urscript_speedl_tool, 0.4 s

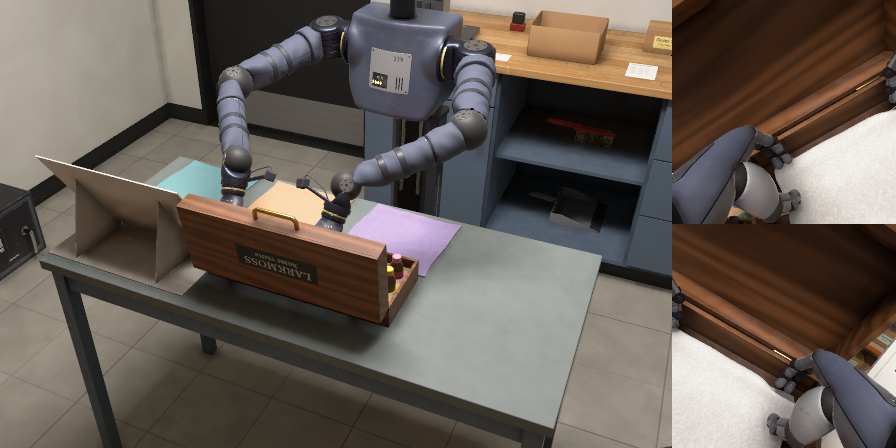R -255 1034 1433, 16 98 -8, -43 0 -90, 33, tips 15 23 124, 24 71 125, 7 71 126, -10 40 66, -21 39 60. L -77 1035 1349, -16 99 7, 42 1 91, 33, tips 15 -23 125, 24 -71 125, 6 -72 126, -10 -40 66, -22 -39 60. Base. Camera 1885, -1 56 83, 100 1 0

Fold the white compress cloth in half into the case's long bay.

speedl(in_tool([0.012, -0.004, -0.064, 0.00, 0.00, 0.00]), a=5) # right
rq_move(164) # right
set_thumb([0.000, 0.000, 0.000]) # right
set_index([0.000, 0.000, 0.000]) # right
set_middle([-0.003, -0.006, -0.001]) # right
set_ring([0.000, 0.000, 0.000]) # right
set_little([0.000, 0.000, 0.000]) # right
speedl(in_tool([0.011, 0.000, -0.063, 0.00, 0.00, 0.00]), a=5) # left
rq_move(167) # left
set_thumb([0.000, 0.000, 0.000]) # left
set_index([0.000, 0.000, 0.000]) # left
set_middle([0.000, 0.004, -0.002]) # left
set_ring([0.000, 0.000, 0.000]) # left
set_little([0.000, 0.000, 0.000]) # left
set_base([0.000, 0.000, 0.000])
